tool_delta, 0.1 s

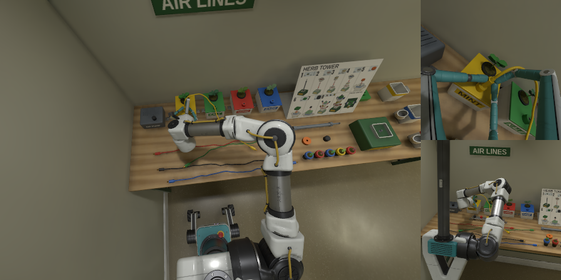R -139 736 495, -11 41 91, 96 -18 20, 10, tips 0 -12 167, 10 8 163, -1 9 165. Base. Camera 847, 0 93 36, 100 0 0

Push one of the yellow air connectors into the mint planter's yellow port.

R484497502500499499507t500525483i477484485m516482482 B500500500
